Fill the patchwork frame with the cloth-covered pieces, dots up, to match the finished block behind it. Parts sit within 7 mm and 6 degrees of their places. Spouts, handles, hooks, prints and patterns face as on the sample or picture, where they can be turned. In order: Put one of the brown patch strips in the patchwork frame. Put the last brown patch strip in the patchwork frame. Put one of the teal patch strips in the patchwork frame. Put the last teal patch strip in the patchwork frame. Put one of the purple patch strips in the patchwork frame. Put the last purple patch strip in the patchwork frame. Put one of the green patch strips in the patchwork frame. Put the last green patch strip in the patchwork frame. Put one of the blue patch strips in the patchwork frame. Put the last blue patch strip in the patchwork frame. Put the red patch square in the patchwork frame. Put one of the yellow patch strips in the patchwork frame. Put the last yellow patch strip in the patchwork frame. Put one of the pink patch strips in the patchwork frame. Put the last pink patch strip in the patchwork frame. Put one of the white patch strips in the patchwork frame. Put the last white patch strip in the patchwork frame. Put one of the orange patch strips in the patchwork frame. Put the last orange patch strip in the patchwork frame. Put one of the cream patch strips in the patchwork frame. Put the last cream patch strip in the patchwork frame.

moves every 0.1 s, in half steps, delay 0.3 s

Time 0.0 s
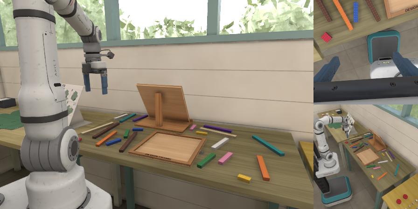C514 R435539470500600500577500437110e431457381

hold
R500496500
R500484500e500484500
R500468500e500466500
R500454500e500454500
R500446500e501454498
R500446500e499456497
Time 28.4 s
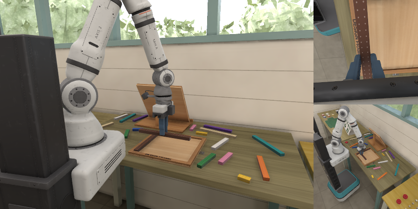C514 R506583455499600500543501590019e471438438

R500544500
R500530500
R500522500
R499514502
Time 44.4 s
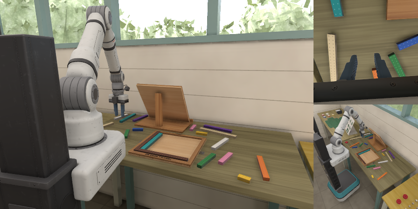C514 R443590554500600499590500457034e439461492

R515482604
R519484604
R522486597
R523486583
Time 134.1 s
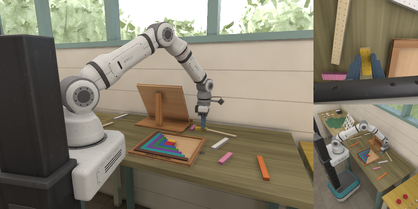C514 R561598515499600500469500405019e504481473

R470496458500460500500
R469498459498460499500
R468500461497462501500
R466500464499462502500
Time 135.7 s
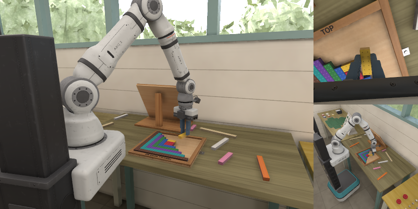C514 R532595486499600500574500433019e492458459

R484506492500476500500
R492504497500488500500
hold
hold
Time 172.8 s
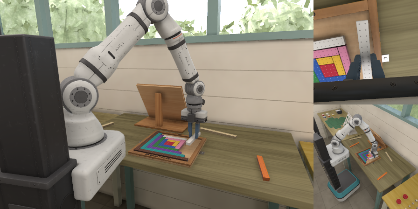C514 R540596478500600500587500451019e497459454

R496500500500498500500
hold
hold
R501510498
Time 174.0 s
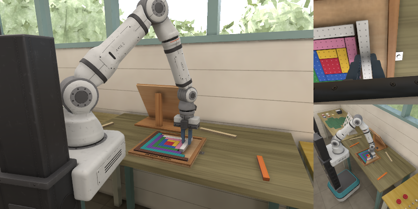C514 R533603476500600500590500457019e497461456

R489500495
R497500498
R502500501500500500510
R503500499500500500508
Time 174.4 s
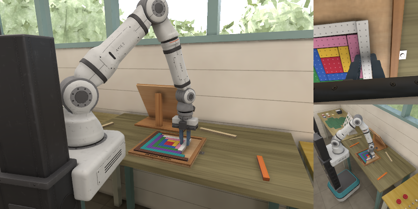C514 R531604476500600500590500457019e497461456

hold
hold
hold
hold
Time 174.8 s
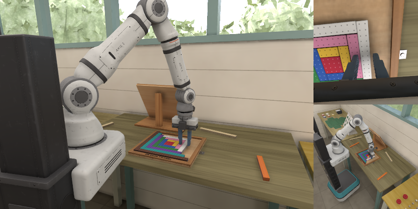C514 R531604476500600500590500457029e497461456

R509480494500498500500
R520462487500498500507
R541458472500496500500
R561470460
R580482448500496500500
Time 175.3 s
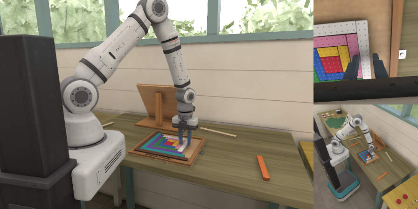C514 R531604475500600500590500457027e497460455

R589490440500494500500
R594494436500494500500
R595496435500496500500
R597494436500496500500
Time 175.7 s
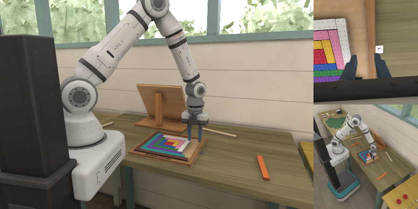C514 R541596469500600500591500459034e498458448

R596488438498496499500
R594480436498494499500
R594476436
R594474436500496500500
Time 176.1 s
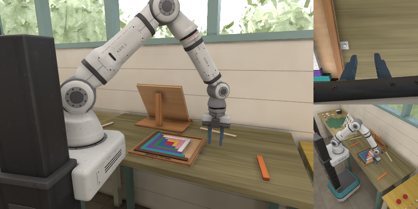C514 R561595456499600500593501462034e507464439

R593476438500496500500
R585478444501494498500
R570482452
R549486467498496499500
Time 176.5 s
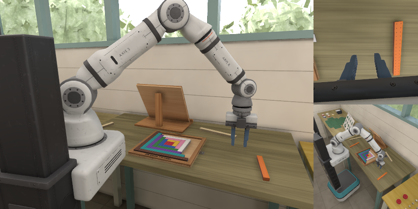C514 R581591443499600500594501465034e514470431

R532492480
R514496492
hold
hold
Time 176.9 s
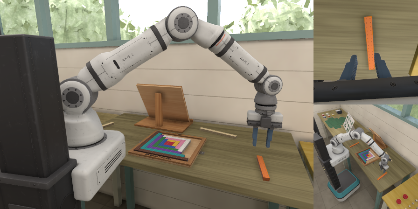C514 R598586431499600500595501469034e520478426

hold
R500514500
R500530500
R500548500
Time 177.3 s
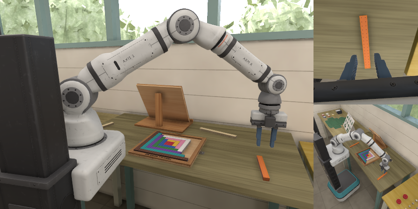C514 R600586430499600500595501470034e521479425

R500558500
R498562499
R499560497
R499550497
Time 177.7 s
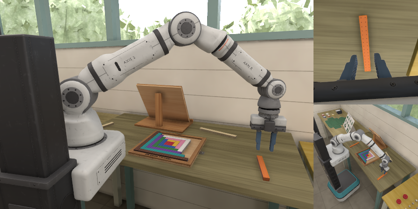C514 R600591430499600500595500470034e522482426

R500538500
R500522500
R500512500
R500504500
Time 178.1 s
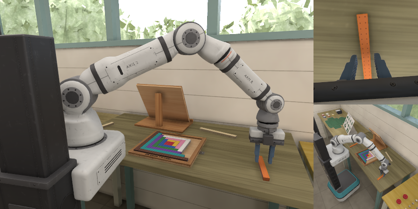C514 R600603430499600500595501470034e526489426

hold
R500500500500500500466
R500500500
hold
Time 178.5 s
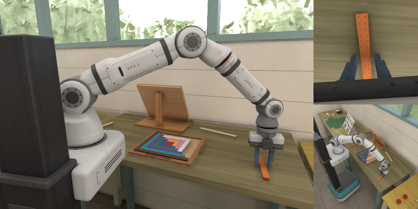C514 R600607430499600500595500470034e527491426

hold
hold
hold
hold
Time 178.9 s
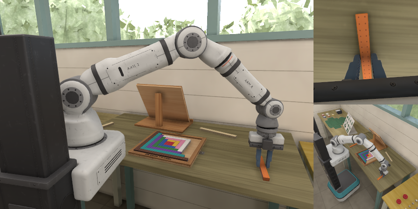C514 R600607430499600500595500470022e527491426

hold
R500488500
R499476502
R493466507500492500500
R482462517500482500500
R464462534500472500500
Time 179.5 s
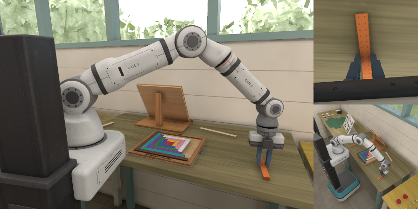C514 R600606430499600500595500470019e527491426

R449466551500464500500
R435474566500462500500
R427482575500462500500
R422490579502460501500
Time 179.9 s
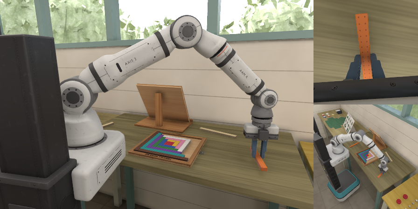C514 R596599434500600500598500481019e523483428

R419498579501460503500
R421500578499462502500
R421500578500462500500
R419500579502460501500
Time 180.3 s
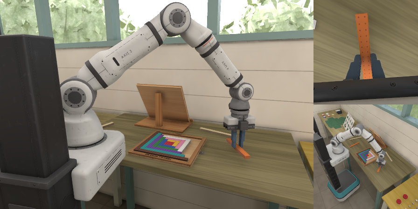C514 R579595450500600500599500513019e515472436

R421500580502460501500
R421500580500462500500
R419500579500462500500
R421498578502460501500
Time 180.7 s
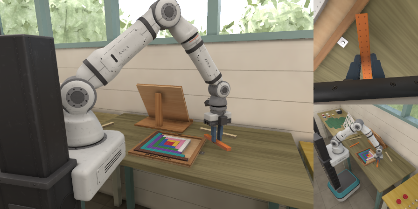C514 R565595465500600500593500536019e507466445

R422498579502460501500
R422502579500462500500
R421504578500462500500
R430506570502462501500
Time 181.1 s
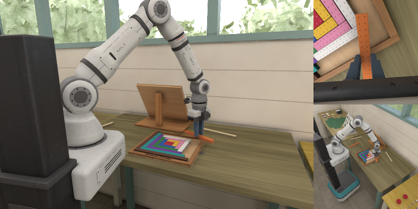C514 R546595483500600500577500564019e499462455

R442508558501462503500
R458508540499468502500
R474506526500476500500
R488502511502486501500
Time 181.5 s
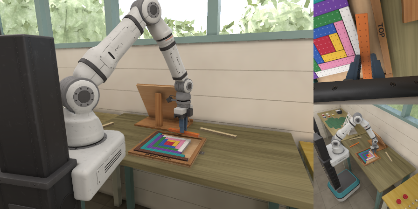C514 R531596498500600500556500583019e491460464

hold
hold
hold
R500508500
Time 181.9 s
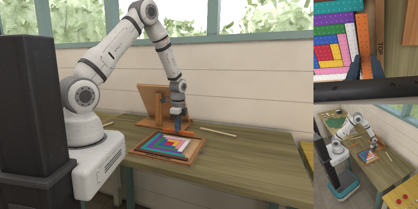C514 R526597503499600500543501590019e488461469

R500518500
R500524500
R500524500
R498520499
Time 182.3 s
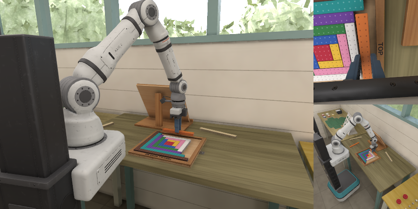C514 R526598503499600500543501590019e489461469

R496514500
R492506497
R489502495
R487500494
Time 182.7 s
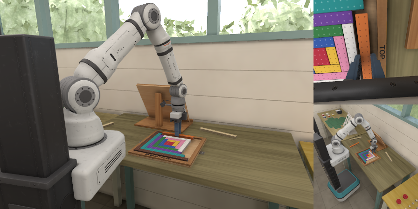C514 R526603503499600500543501590019e491464471

R489500495
R497500498
R502500501500500500510
R502500501500500500508
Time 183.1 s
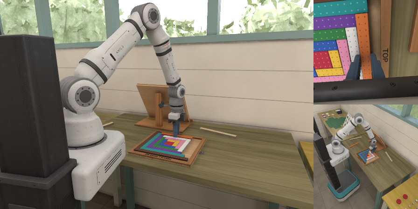C514 R524604502499600500543500590019e490464471

hold
hold
hold
hold
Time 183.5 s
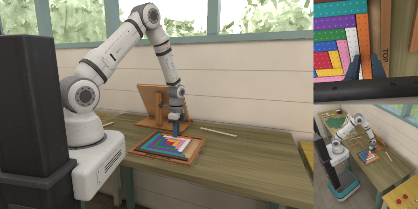C514 R524604502500600500543500590027e490464471

R490480501500508500500
R478462501500518500507
R458458502500528500500
R439470504500536500500
R419482508500540500500
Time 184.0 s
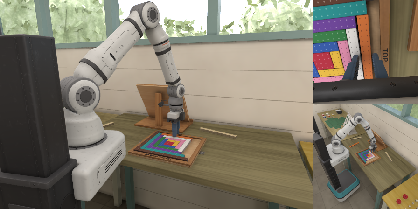C514 R523601503500600500547500588027e489463471

R406490507500540500500
R401494507499538502500
R401498507499538502500
R401500507500540500500
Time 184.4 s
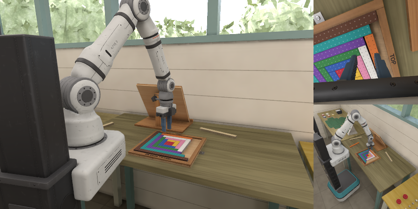C514 R509596504500600500568500574034e480456470

R401500507500540500500
R401496507499538502500
R403490508501538503500
R401486507502540501500
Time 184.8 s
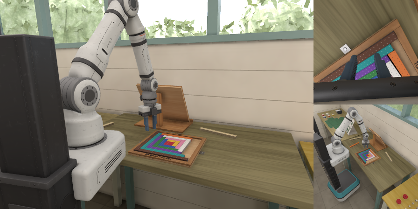C514 R488595505501600500586500552034e469452472

R401482507500540500500
R400480508500540500500
R400482508501540503500
R401482507501540503500
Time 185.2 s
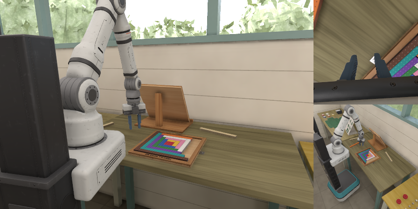C514 R470594506500600500596500530034e457449474

R404482506499540502500
R413482507500538500500
R426486505500538500500
R448490503501532503500
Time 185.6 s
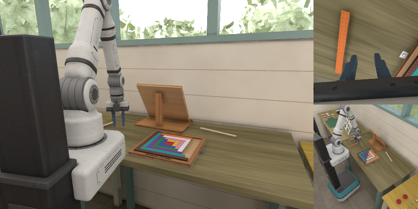C514 R447589507500600500600500498034e444445472

R469494504501524503500
R486496503499514502500
R494498501
hold
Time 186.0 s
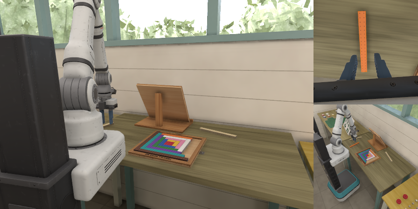C514 R434587508500600500596500474034e434443470

hold
R500514500
R500528500
R500544500
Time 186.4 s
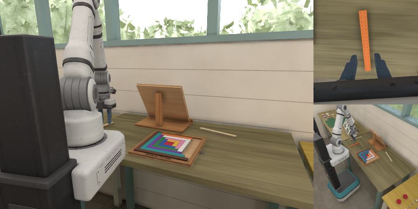C514 R433586509500600499595500470034e433443470

R500554500
R500560500
R502558501
R500548500
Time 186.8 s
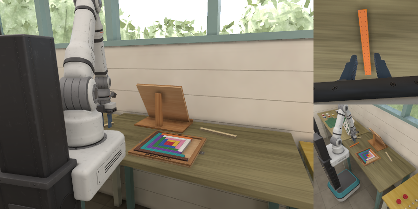C514 R433593509500600499595500470034e433446475

R501536498
R500524500
R500512500
R500504500
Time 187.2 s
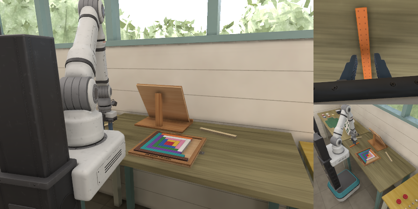C514 R433603509500600499595500470034e433455486

hold
R501500498500500500466
R500500500
hold
hold
